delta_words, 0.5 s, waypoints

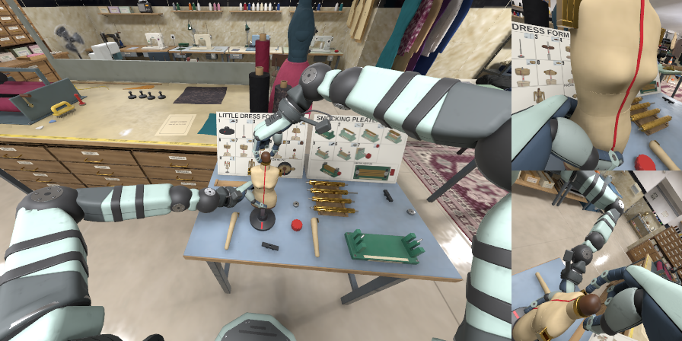R 29 292 354, -1 100 0, -99 -1 -11, 14, tips 1 22 105, 24 58 105, 5 37 56, -8 35 50. L 33 479 352, 83 54 -15, -18 1 -98, 56, tips 13 -8 105, 17 -80 107, 4 -74 106, -11 -73 102. Base. Head 5 44. Camera 620, 0 70 71, 100 0 0

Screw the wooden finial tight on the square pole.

R right 0 tipaway 0 close 14t510516499i496483496m500500501r500500501 L away 1 close 15t499486499i500501500m499507499r500500500 B500500500
